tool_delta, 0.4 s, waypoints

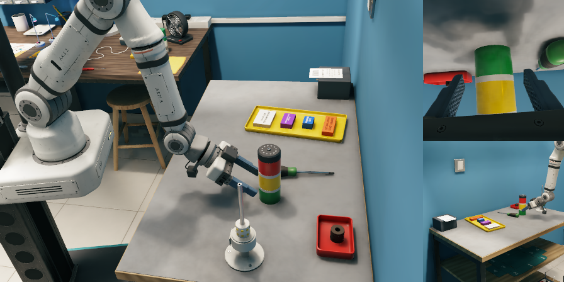R 46 695 812, 80 57 -18, 21 0 98, 72. Camera 748, -5 57 82, 100 9 0

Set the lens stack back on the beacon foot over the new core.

R486500540
